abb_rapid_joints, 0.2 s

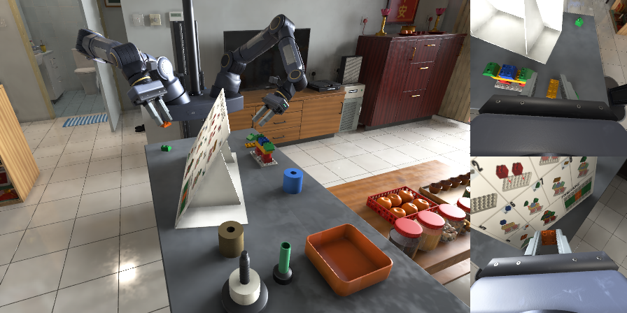R joints 50 49 67 79 127 -54 -21, 622 -287 202, 45 32 -83, 59 -81 1, 31. L joints 14 52 12 77 24 57 69, 565 90 118, -1 -76 -65, -100 1 0, 44. Torso joints 478. Base. Camera 1443 -394 483, -81 35 -47, 40 91 -2
T_ROB_R: MoveAbsJ [49.7,49.3,67.0,79.4,126.5,-54.4,-20.7], vmax, fine, tool0;
T_ROB_R: g_MoveTo 30.6;
T_ROB_L: MoveAbsJ [13.8,52.2,12.1,77.2,24.0,57.4,69.2], vmax, fine, tool0;
T_ROB_L: g_MoveTo 43.6;
Set_torso [478.1];
Set_base [0.0,0.0,0.0];

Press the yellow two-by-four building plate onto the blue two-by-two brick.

T_ROB_R: g_MoveTo 0.4;
T_ROB_L: MoveAbsJ [14.6,57.4,12.1,74.2,20.9,61.5,63.5], vmax, fine, tool0;
